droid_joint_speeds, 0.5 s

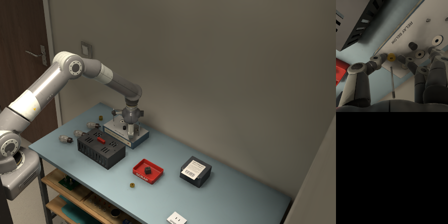R joints 13 56 -14 77 6 54 -75, 688 -236 78, 7 3 -100, 90 44 7, 30, tips 0 -28 176, 30 100 174, 0 25 178, -30 103 173. Torso joints 873. Base. Camera -629 -861 1272, 77 25 -58, 37 -93 9

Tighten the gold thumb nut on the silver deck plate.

[0.31, 0.06, 0.47, -0.17, -0.59, 0.20, -1.69, 0.80, 0.000, 0.000, 0.000, 0.000, 0.000, 0.000, 0.000, 0.000, 0.000, 0.000, 0.000, 0.000, 0.001, 0.000, 0.000, 0.000]
